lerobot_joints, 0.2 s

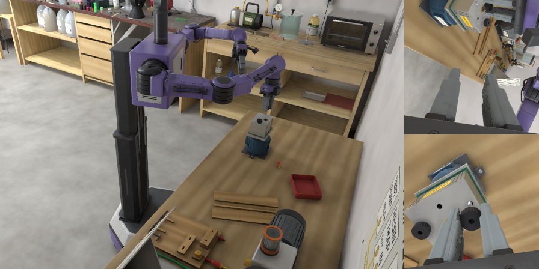R joints 88 5 97 64 46 117 -124, 559 28 224, 0 0 -100, 59 81 0, 24. L joints 151 93 38 128 113 68 23, 415 201 331, 19 -80 -57, 15 -55 82, 30. Torso joints 793. Base. Camera 451 -1417 934, -11 84 -53, 98 17 6
{"right_j1.pos": 88.3, "right_j2.pos": 4.8, "right_j3.pos": 96.9, "right_j4.pos": 64.0, "right_j5.pos": 45.9, "right_j6.pos": 117.4, "right_j7.pos": -124.3, "right_grip.pos": 26, "left_j1.pos": 151.2, "left_j2.pos": 93.5, "left_j3.pos": 37.8, "left_j4.pos": 127.7, "left_j5.pos": 113.0, "left_j6.pos": 68.4, "left_j7.pos": 23.1, "left_grip.pos": 32, "t1.pos": 793.1, "forward.pos": 0.0, "left.pos": 0.0, "turn_left.pos": 0.0}

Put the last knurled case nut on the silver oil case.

{"right_j1.pos": 86.6, "right_j2.pos": 5.4, "right_j3.pos": 96.7, "right_j4.pos": 65.3, "right_j5.pos": 45.4, "right_j6.pos": 115.8, "right_j7.pos": -122.7, "right_grip.pos": 0, "left_j1.pos": 151.2, "left_j2.pos": 93.5, "left_j3.pos": 37.8, "left_j4.pos": 127.7, "left_j5.pos": 112.9, "left_j6.pos": 68.4, "left_j7.pos": 23.1, "left_grip.pos": 32, "t1.pos": 793.1, "forward.pos": 0.0, "left.pos": 0.0, "turn_left.pos": 0.0}
